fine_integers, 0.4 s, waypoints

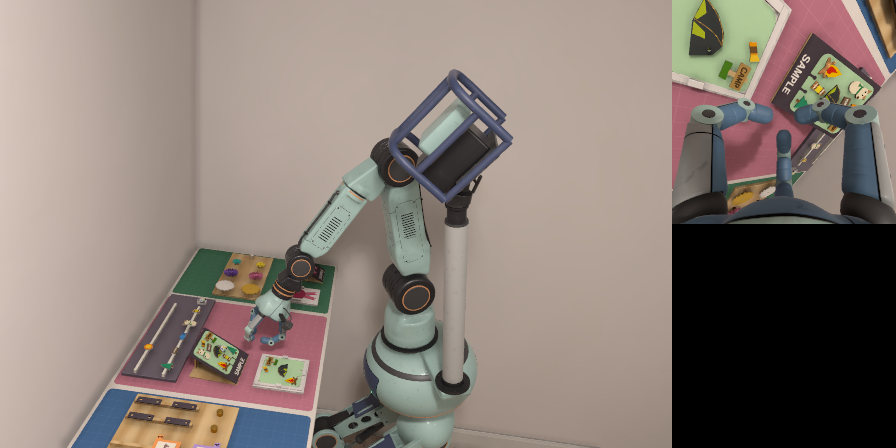R 381 33 72, 42 6 -91, 89 -25 39, 26, tips 0 -22 132, 18 11 131, -18 10 132. Base. Camera 495 1226 1004, -22 -88 -43, -98 19 11
38080,3308,7243,22580,17737,5446,2612,0,-2183,13187,1807,1069,13148,-1765,1011,13167,0,0,0

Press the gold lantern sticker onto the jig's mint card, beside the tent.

47607,-9242,7533,23221,17944,2674,2746,0,-2183,13287,1907,1069,13248,-1865,1111,13267,-7,-16,0
